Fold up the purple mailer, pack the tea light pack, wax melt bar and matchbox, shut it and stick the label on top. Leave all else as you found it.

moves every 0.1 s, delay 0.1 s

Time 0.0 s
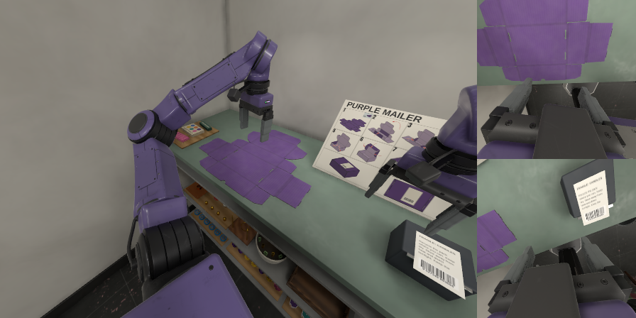C538 R583575298500600500556500417094e578529214 L512567365500600500557500418094e442552344 E555538

hold
E491502
E467506
E434512
E399519
E372524
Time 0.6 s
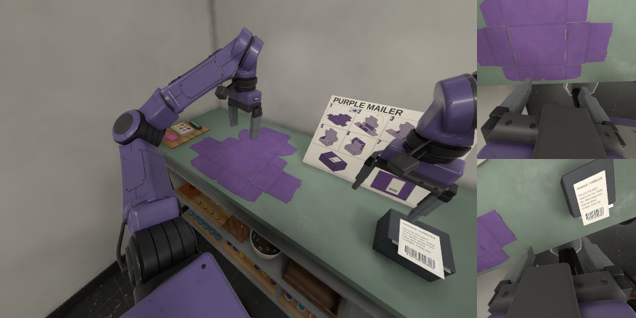C540 R572574310500600500568500427094e579529226 L492566366500600500568500427094e426552335 E547540

E358526
E360526
E377523
E408517
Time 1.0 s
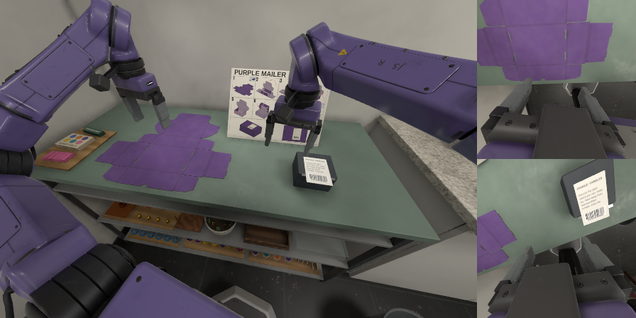C546 R517572337500600500597500474094e568527271 L420564342500600500597500474094e380550281 E515546

E445510
hold
hold
hold
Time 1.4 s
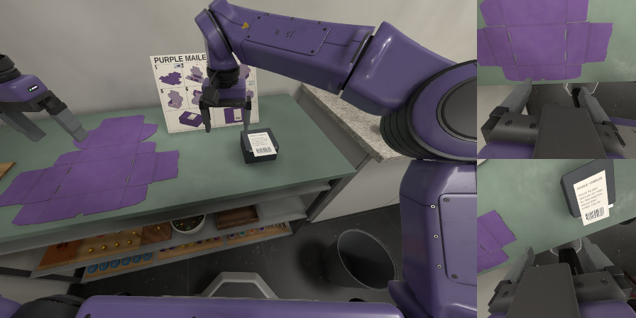C548 R490571339500600500600500498094e556526287 L394563320500600500600500499094e371549251 E500549

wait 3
R500499500 L500499500
R500495500e500495500 L500495500e500495500
R500489500e500489500 L500489500e500489500
R500481500e500480500 L500480500e500481500
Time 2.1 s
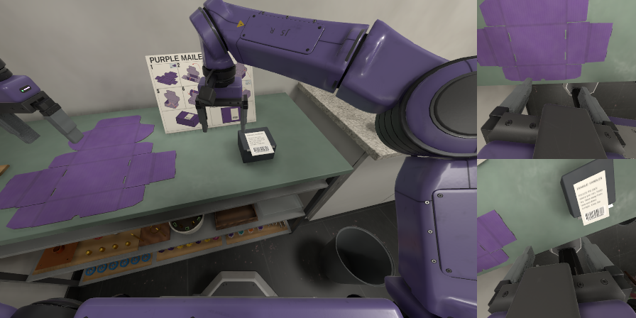C548 R490571339500600500600500499094e555525287 L394563320500600500600500499094e371548250 E500549

R501473499e500475500 L501473499e501474500
R501466499e498472498 L501466499e502468500
R500469500e499473499 L501469499e502470500
R500472500e499473499 L500471500e501472500
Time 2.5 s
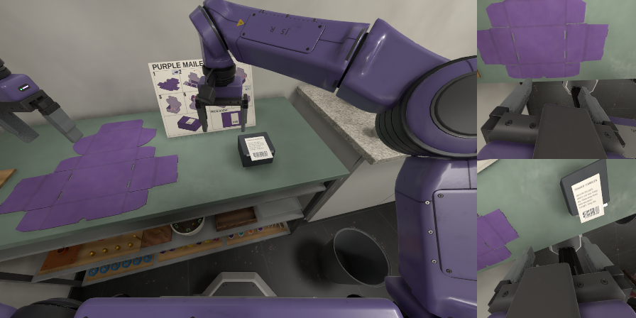C548 R490570339500600500600500499094e555524287 L394561319500600500600500499094e372546250 E500549

R500475500e500474500 L500475500e500474500
R500474500e500474500 L500474501e500474500
R500473500e500474500 L500474500e500474500
R500473500e500474500 L500473500e500474500
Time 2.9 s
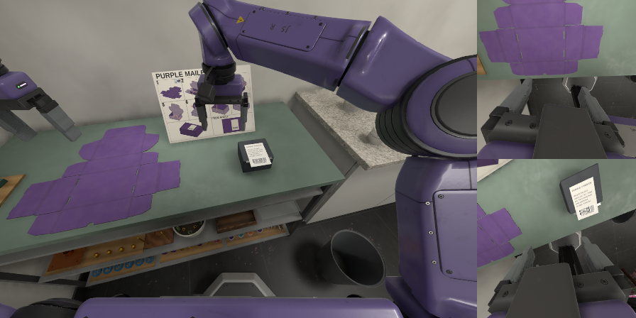C548 R490569339500600500600500499094e555524287 L394561320500600500600500499094e372546250 E500549

R500474500e500474500 L500474499e499475500
R500474500e500474500 L500474500e499475500
R500474500e500474500 L500474500e500474500
R500474500e500474500 L500474500e500474500
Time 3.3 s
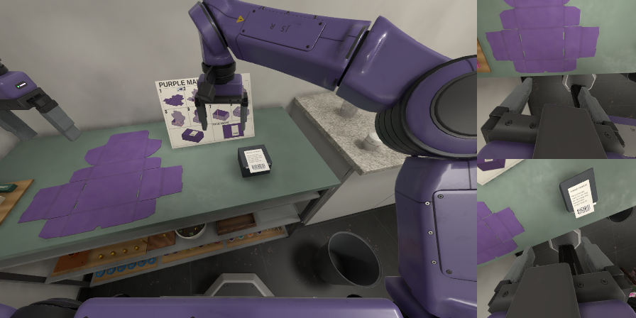C548 R490569339500600500600500499094e555524287 L394561319500600500600500499094e372546250 E500549

R501476500e501474501 L500476500e499475500
R501481500e502475502 L501480500e498479500
R500488500e502483502 L501488500
R500495500
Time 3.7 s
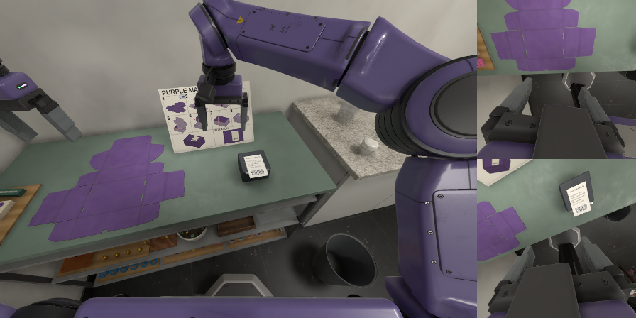C548 R490571339500600500600500499094e555525287 L394562320500600500600500499094e371548250 E500549

L500499500
hold
hold
hold
